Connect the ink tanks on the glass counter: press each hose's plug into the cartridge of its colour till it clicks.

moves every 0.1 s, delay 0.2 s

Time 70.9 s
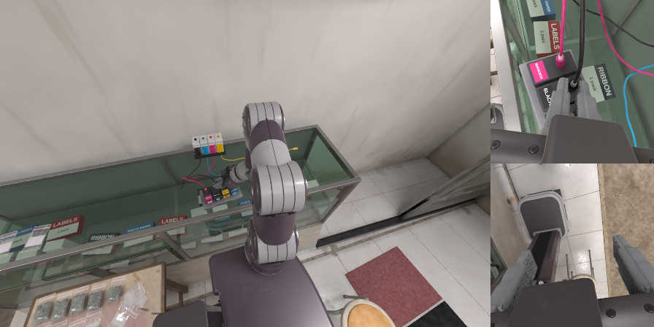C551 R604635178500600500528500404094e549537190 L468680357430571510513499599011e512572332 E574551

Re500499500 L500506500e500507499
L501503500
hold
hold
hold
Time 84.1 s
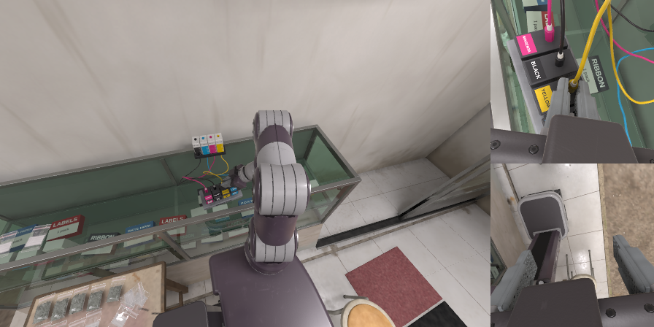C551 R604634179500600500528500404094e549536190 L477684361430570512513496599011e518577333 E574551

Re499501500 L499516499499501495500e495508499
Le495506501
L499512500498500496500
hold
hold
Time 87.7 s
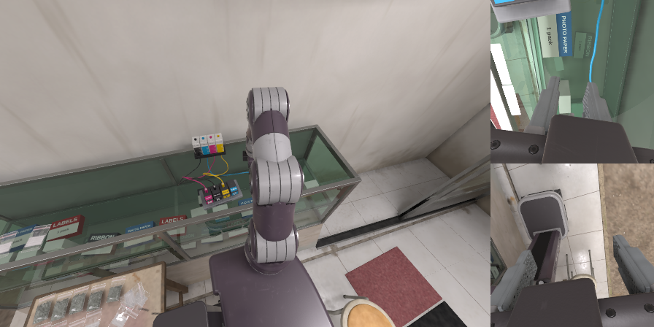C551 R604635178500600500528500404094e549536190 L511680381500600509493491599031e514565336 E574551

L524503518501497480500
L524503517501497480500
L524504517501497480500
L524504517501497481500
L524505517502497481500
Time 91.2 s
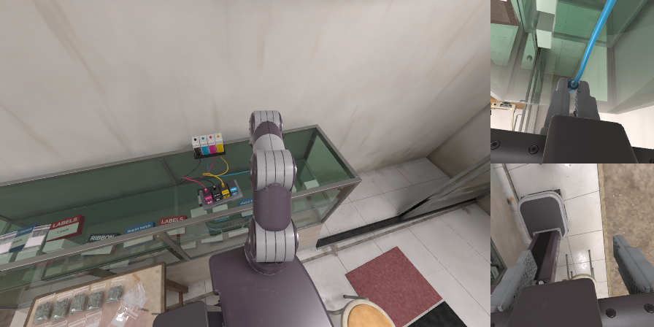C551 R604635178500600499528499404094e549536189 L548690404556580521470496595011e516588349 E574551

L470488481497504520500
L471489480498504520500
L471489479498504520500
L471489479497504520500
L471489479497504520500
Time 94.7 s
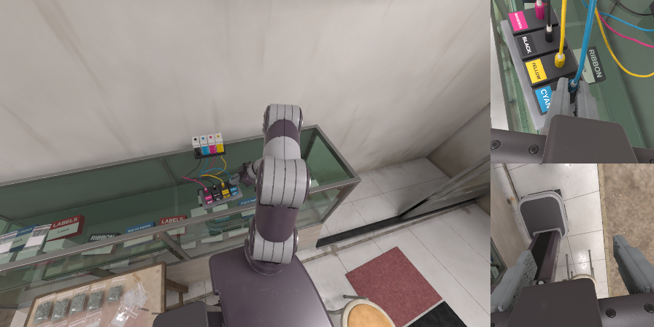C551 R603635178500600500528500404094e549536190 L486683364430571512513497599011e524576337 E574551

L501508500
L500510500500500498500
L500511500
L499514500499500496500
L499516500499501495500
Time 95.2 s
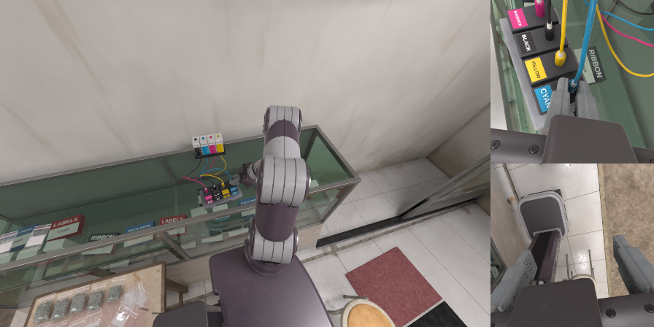C551 R603635179500600500528500404094e549536191 L486685365430571512513497599011e524578339 E574551

hold
L499512500498500496500
hold
hold
L499508500499500497500
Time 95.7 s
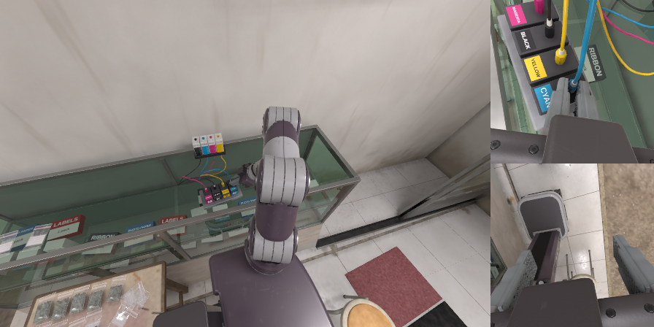C551 R603635179500600500528500404094e549536191 L485686366431571512514496599011e524579340 E574551

L500504500499500498500
L500501500499500499500
L501499500499500500500
hold
hold
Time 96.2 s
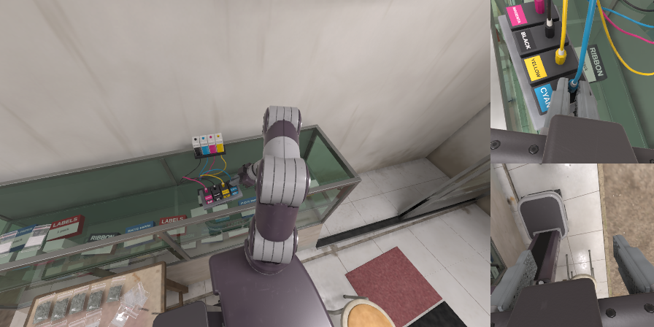C551 R604635178500600500528500404094e549536190 L486686364431571511513497599011e524578338 E574551

L501498500501500500500
hold
hold
L501498500501500500540
L501498500501500500540
L500499499500500500540
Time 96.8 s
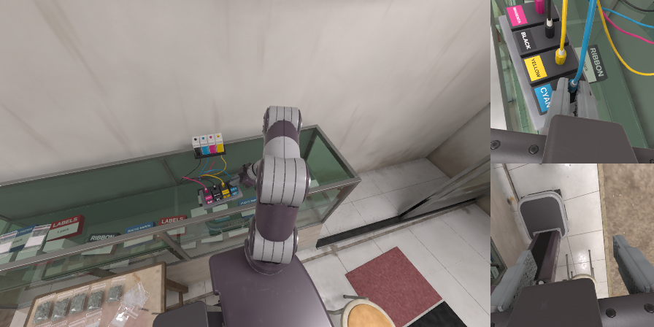C551 R604634178500600500528500404094e549536190 L486686364431571511513497599011e525578338 E574551

L500500499500500500540
L500500499500500500531
hold
L501498499
L508491498
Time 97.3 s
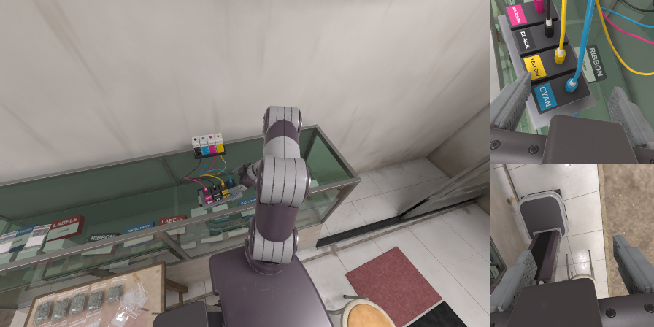C551 R604635178500600500528500404094e549536190 L486686364431571511513497599094e524578338 E574551

L516481498
L524471501
L528463506
L530459508
L529459509
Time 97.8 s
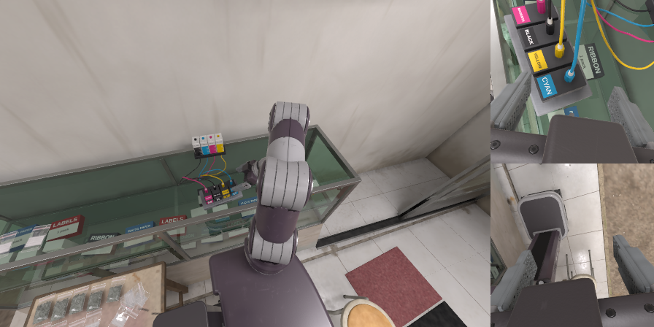C551 R604635178500600499528500404094e549536190 L492679365431571512513497599094e528572334 E574551

L523466508
L516475507
L509487504
hold
hold
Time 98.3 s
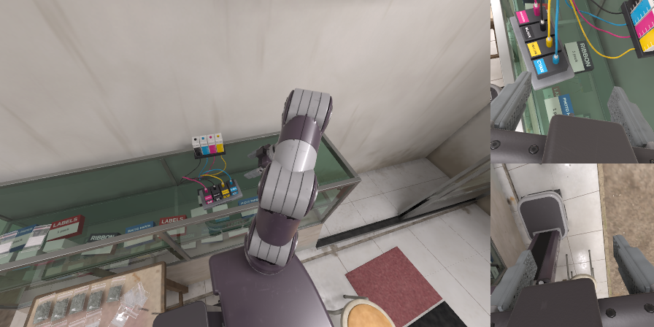C551 R603635178500600500528500404094e549536190 L504661369431571512513497599094e533561327 E574551

hold
hold
hold
hold
hold
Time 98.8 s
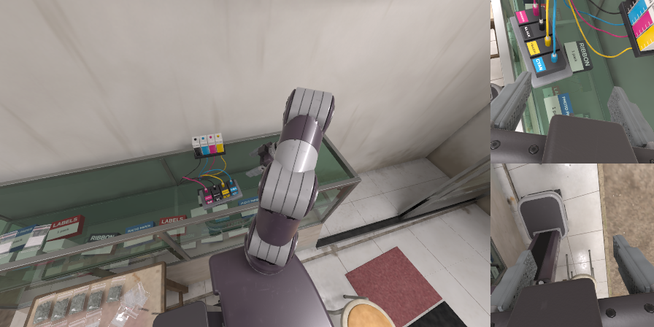C551 R603635178500600500528500404094e549536190 L506660370431571511513497599094e534561327 E574551

hold
hold
hold
hold
hold
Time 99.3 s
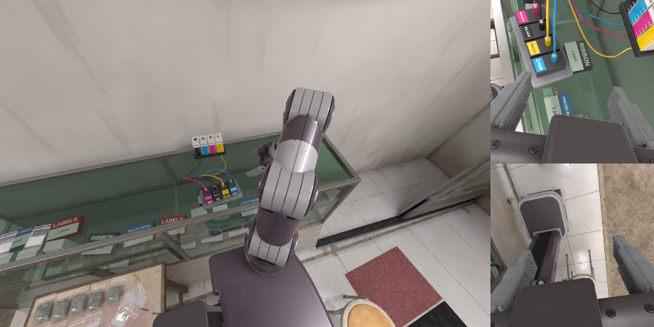C551 R603635178500600500528500404094e549536190 L506660370431571511513497599094e534561327 E574551

done
